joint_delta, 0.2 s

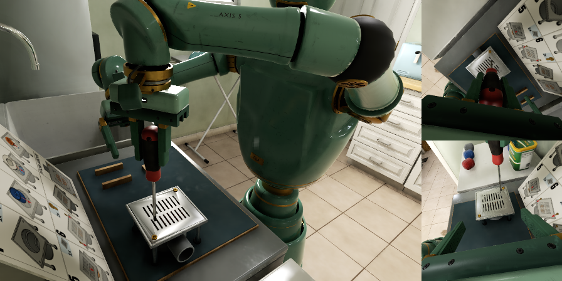R joints 74 27 -52 88 -106 85 114, 550 -13 180, 1 80 -60, 100 0 2, 110. L joints 127 17 -112 63 154 -111 114, 592 135 251, 0 1 -100, 60 -80 -1, 33. Torso joints 283. Base. Camera 754 494 499, -55 -68 -48, -81 59 8

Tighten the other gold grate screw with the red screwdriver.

L493507501487495495483490 B500500500
